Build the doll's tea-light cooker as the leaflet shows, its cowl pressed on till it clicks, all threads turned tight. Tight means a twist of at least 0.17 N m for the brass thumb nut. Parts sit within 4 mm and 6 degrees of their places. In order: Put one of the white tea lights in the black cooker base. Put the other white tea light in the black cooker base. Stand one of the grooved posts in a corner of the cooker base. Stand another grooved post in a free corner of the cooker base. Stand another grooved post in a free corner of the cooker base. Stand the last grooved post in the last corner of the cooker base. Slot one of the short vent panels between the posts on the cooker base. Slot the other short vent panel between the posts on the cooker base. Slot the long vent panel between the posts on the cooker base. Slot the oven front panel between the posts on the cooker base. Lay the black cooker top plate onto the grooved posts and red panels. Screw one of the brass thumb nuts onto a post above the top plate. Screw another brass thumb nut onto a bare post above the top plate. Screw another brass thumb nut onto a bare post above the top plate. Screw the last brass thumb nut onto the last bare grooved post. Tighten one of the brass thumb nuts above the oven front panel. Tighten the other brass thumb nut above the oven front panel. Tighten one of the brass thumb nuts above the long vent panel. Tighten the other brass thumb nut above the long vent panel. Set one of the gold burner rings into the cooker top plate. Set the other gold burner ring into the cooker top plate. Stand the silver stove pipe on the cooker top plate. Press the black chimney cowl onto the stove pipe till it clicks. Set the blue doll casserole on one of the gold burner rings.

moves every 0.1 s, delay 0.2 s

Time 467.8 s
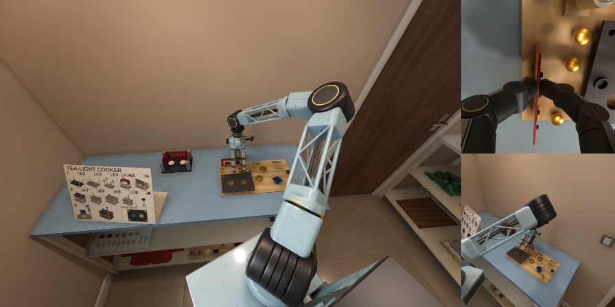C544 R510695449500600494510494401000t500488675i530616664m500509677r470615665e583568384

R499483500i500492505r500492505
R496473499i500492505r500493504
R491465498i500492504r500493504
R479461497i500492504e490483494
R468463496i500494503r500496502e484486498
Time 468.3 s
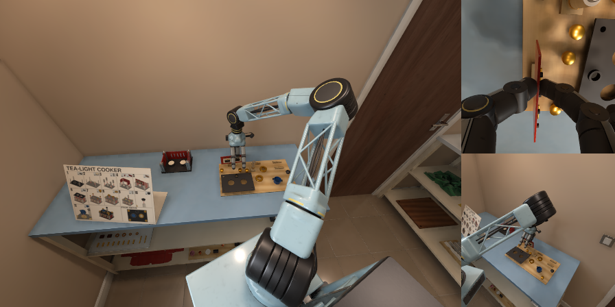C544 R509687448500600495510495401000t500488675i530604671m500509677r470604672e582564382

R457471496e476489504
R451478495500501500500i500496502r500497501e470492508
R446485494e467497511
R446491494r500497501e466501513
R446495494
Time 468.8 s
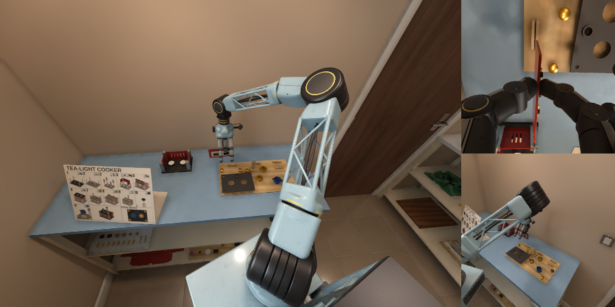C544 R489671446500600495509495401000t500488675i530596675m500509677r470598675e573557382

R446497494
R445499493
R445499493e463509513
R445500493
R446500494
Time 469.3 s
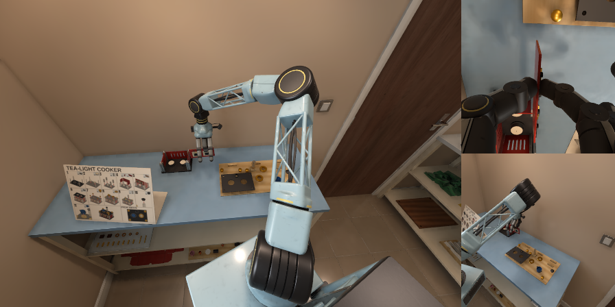C544 R461670443501600494509494401000t500488675i530595676m500509677r470596676e553558388

R446499494500501501500
R448499494
R454499494e465511507
R459500495
R466502496
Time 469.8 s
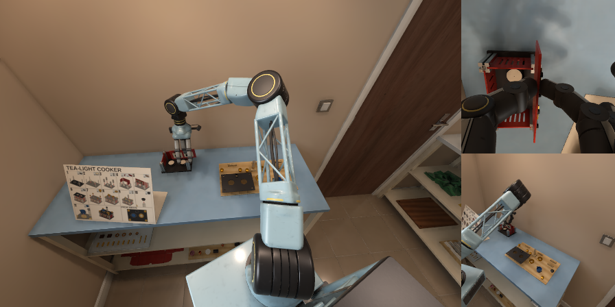C544 R433669440501600494508494401000t500488675i530595676m500509677r470596676e532563393

R474503497
R484505498
R492506499
R498505500
R499502500
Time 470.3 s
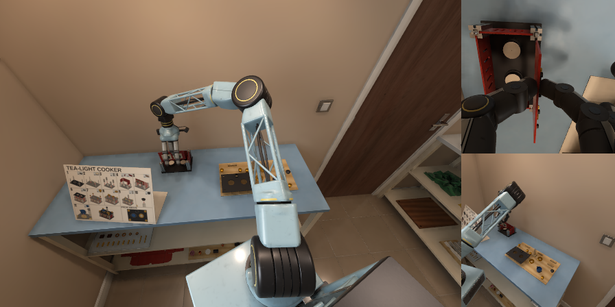C544 R419671438500600494508494401000t500488675i530595676m500509677r470596676e519567395

hold
R500500500
hold
hold
R503500500500500502500
R505501500499499504500
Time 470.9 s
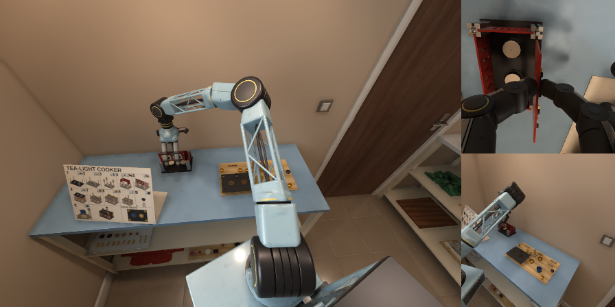C544 R418673438500600494508494401000t500488675i530595676m500509677r470596676e519568396

R505501500
R502501500
R499503499
R500506499
R501507500
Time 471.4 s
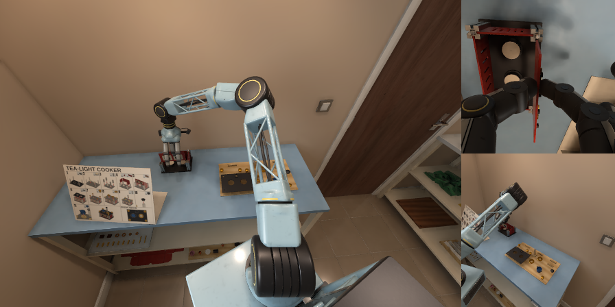C544 R420673438497600493509493401000t500488675i530595676m500509677r470596676e522568396

R500506501
R499504500
R500504500
R500504500
R500504500
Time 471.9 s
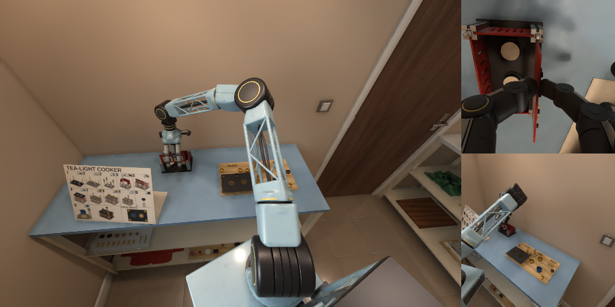C544 R420676438497600493509493401000t500488675i530595676m500509677r470596676e522570397

hold
hold
hold
R500505499
R500511499
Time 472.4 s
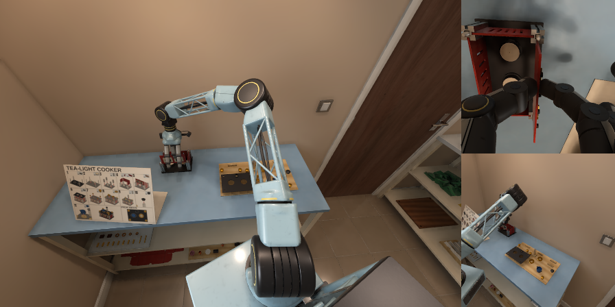C544 R420678438497600493509493401000t500488675i530595676m500509677r470596676e521570397

R500517500e501511505
R500519501
R501520500
R500520499
R500518499
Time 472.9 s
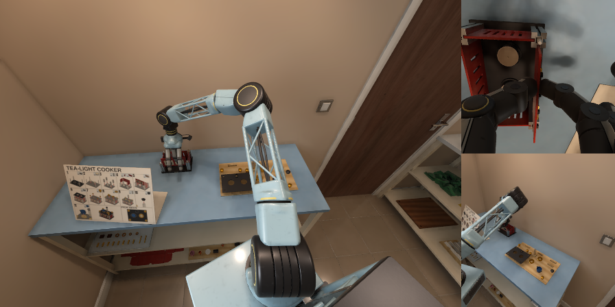C544 R420685438497600493509493401000t500488675i530595676m500509677r470595676e521574399

R500515501
R501510501
R501507500
R500504500
hold
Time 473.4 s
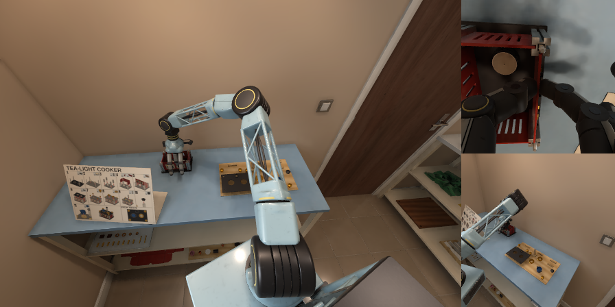C544 R420693438497600493509493401000t500488675i530595676m500509677r470596676e520578400

R500500500
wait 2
Rt500506497m500491496
Rt500499500m500499500
Rm500501500
R500499500
R500495500t500499500
R500489500i500502499m500501500r500502499
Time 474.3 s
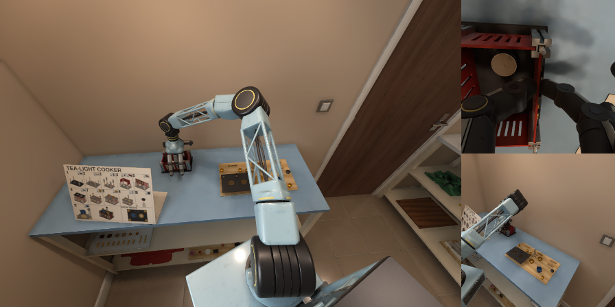C544 R420694438497600493509493401000t500487675i530595676m500510678r470596676e520579400

R500482499t500495500i500504498m500505500r500504498
R500478499t500494500i500516491m500507500r500515492e505491497
R501479500i500520488m500506500r500519489
R501484500i500516490r500518488
R500491500i500511493r500514490
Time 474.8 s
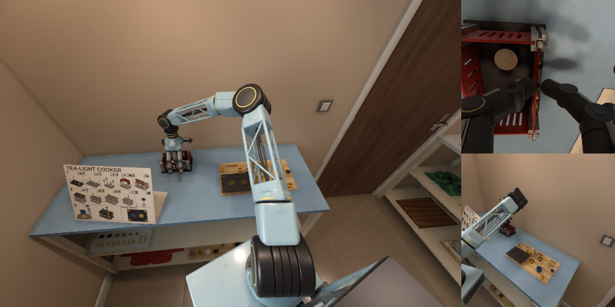C544 R420688438497600493509494401009t500483675i530600673m500515678r470601673e521576399

Ri500508495r500509492
R500500500i500507495r500506495
Ri500505496
R500499499t500497500m500503500
R505495498500502500500t500494500m500506500
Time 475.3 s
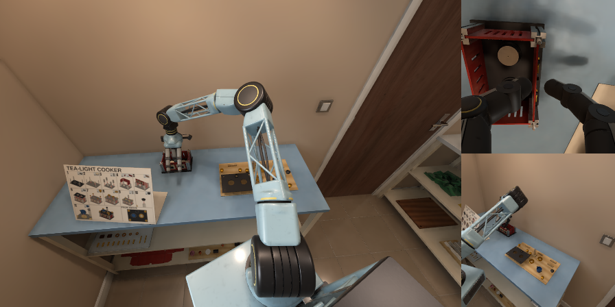C544 R420684438497600493509493401015t500480675i530622660m500518678r470623659e521574398

R512490496500505500500t500491500m500509500
R524491493501510500500t500489500m500511500
R535495490501514500500t500488500m500511500
R544499486501519500500
R550500484500522499500e536471482
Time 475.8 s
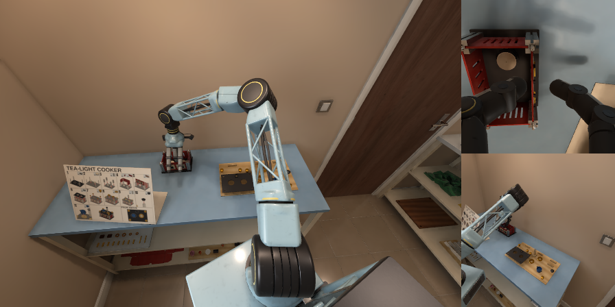C544 R425681436496600494502494400031t500472676i530624657m500527678r470624657e526569397

R552500483500525499500e534470480
R553500484500527499500e531469477
R553499484500529499500e527467474
R553499483500530498500e523468472
R552500484500530498500
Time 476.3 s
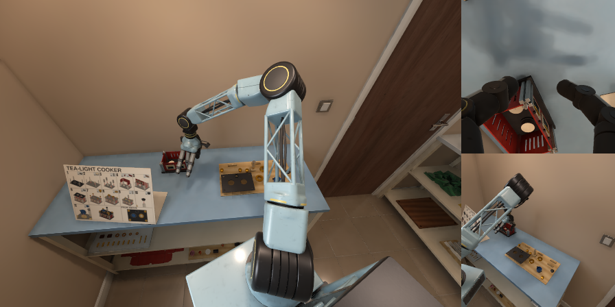C544 R450681428495600498462496408047t500463676i530624657m500534678r470624657e543553386

R552500484500530498500
R552500483500529498500
R552499483500528498500
R551499484499527498500
R550499485499525498500
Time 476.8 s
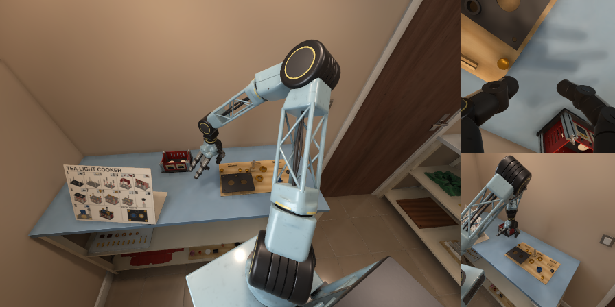C544 R477681420497600500419498441048t500463676i530624657m500534678r470624657e552536371

R546500486499521499500e513485476
R540500487500518499500e512488480
R533502489499514499500e509492485
R526505492499510499500e505495491
R516508495500506499500e502500498
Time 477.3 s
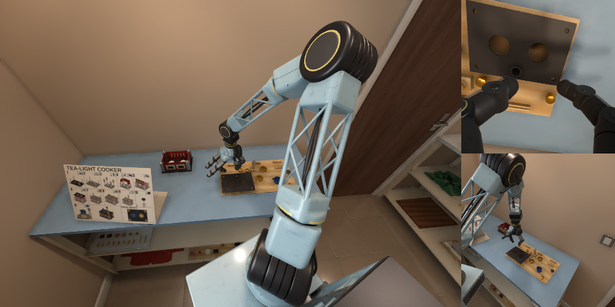C544 R500680413499600500403499476048t500463676i530624657m500534678r470624657e559526357

R509509497500504499500e500502503
R503507499e499502504
hold
hold
hold
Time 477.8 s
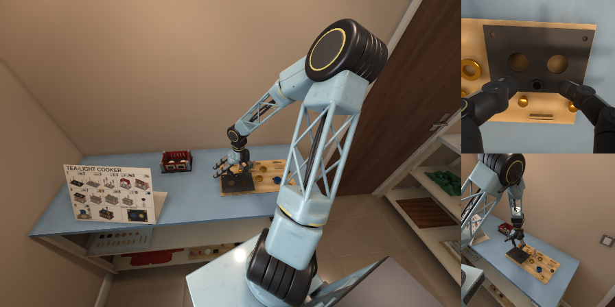C544 R510684410500600500400500491048t500463676i530624657m500534678r470624657e560525355

R500507500
R500515501
R500524501
R499529501500499500500
R500531500
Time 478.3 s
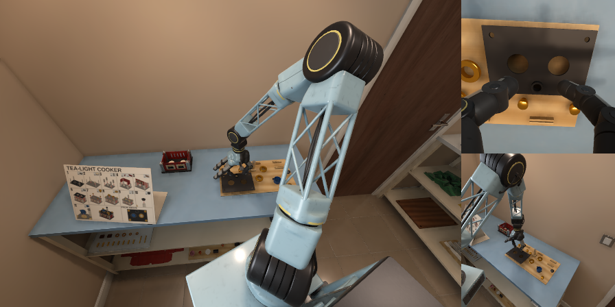C544 R510687410500600500400500491048t500463676i530624657m500534678r470624657e560527358

R500530500
R500525500
R500520500
R500515500
R500511500
